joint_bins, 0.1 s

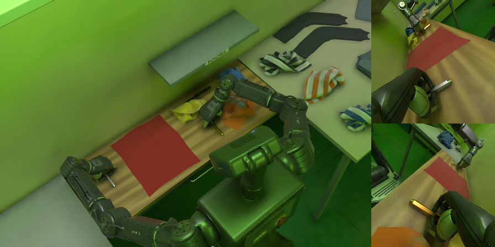R joints 49 45 -53 73 97 -77 -76, 492 -246 805, -1 0 -100, -1 100 0, 3, tips 18 33 106, 18 58 107, 6 45 63, -10 42 57, -22 41 51. L joints 55 25 -33 41 78 -89 -90, 572 246 805, 0 -1 -100, -1 100 -1, 2, tips 18 -34 106, 18 -58 108, 6 -45 62, -10 -41 57, -22 -41 51. Torso joints 415. Base. Camera -325 439 2433, 46 -31 -83, -62 -79 -5

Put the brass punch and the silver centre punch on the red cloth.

129 128 128 129 128 127 130 0 128 128 128 128 128 128 128 128 128 128 128 128 128 128 128 128 129 128 130 128 127 130 0 128 128 128 128 128 128 128 128 128 128 128 128 128 128 128 128 128 128 128
